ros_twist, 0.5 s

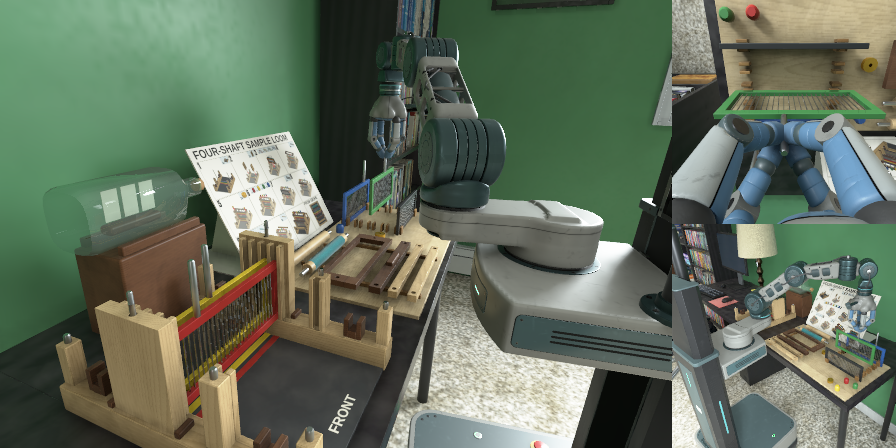R 401 -460 214, 0 0 -100, 81 59 0, 1, tips 0 -9 157, 10 0 157, 0 10 157, -10 0 157. Base. Camera 268 679 388, 23 -92 -33, -97 -25 2

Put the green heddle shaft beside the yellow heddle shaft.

twist: {linear: {x: 0.020, y: 0.115, z: 0.138}, angular: {x: 0.00, y: 0.00, z: 0.00}}
gripper: {position: 0.000}
thumb: {thumb_x: 0.000, thumb_y: 0.017, thumb_z: -0.018}
index: {index_x: -0.021, index_y: 0.000, index_z: -0.031}
middle: {middle_x: 0.000, middle_y: -0.021, middle_z: -0.032}
ring: {ring_x: 0.020, ring_y: 0.000, ring_z: -0.034}
cmd_vel: {linear: {x: 0.000, y: 0.000}, angular: {z: 0.000}}
